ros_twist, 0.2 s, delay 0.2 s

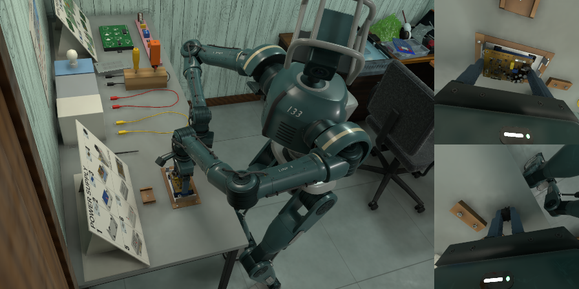R 285 -209 15, -1 0 -100, -87 50 0, 17. L 402 -84 58, 1 1 -100, -10 -100 -1, 93. Base. Camera 778 715 1129, -38 -60 -70, -90 42 12

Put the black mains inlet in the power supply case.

right_twist: {linear: {x: 0.000, y: 0.000, z: 0.000}, angular: {x: 0.00, y: 0.00, z: 0.00}}
right_gripper: {position: 0.009}
left_twist: {linear: {x: 0.001, y: -0.001, z: -0.031}, angular: {x: 0.00, y: 0.00, z: 0.00}}
left_gripper: {position: 0.084}
cmd_vel: {linear: {x: 0.000, y: 0.000}, angular: {z: 0.00}}
